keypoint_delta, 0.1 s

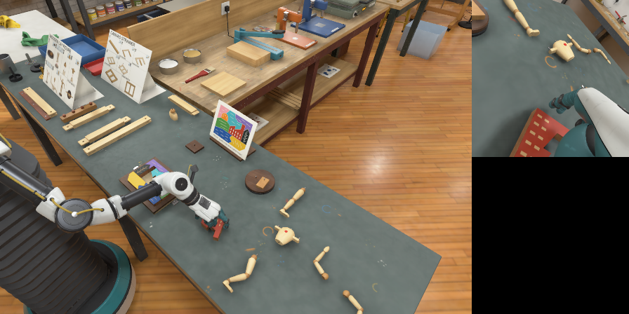R -89 964 630, 0 100 0, 96 0 -29, 96, tips 15 -10 123, 23 103 125, 6 103 125, -10 40 66, -21 39 60. Base. Camera 1887, 0 71 71, 100 0 0

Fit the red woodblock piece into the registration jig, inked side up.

R500519500511501497491499503t500508501i500496500m501495500r500500500l500500500 B500500500
